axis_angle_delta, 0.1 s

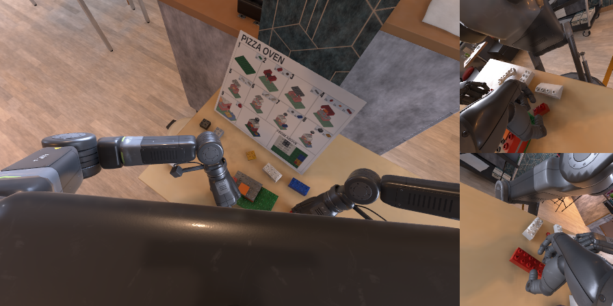R 125 -217 32, 0 0 -100, -59 81 0, 21, tips 17 22 107, 17 72 108, 6 43 74, -10 40 66, -22 39 60. L 172 42 17, 0 0 -100, 88 47 0, 16, tips 17 -25 106, 17 -68 108, 6 -43 75, -10 -40 66, -21 -39 59. Base. Head 5 66. Camera 54 4 693, 39 4 -92, 9 -100 0

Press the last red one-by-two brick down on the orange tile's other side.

right position: 0.0 0.0 0.0; gripper: 2.1; thumb: 0.0 -0.1 0.0; index: 0.0 0.0 0.0; middle: 0.0 0.0 0.0; ring: 0.0 0.0 -0.1; little: 0.0 0.0 -0.1
left position: 0.0 0.0 -0.8; rotation: -0.50 -0.46 -0.73 0.1; gripper: 1.2; thumb: 0.0 -0.2 0.0; index: 0.1 0.5 0.0; middle: 0.0 0.0 0.0; ring: 0.0 0.0 0.0; little: 0.0 0.0 0.0
base: 0.0 0.0 0.0
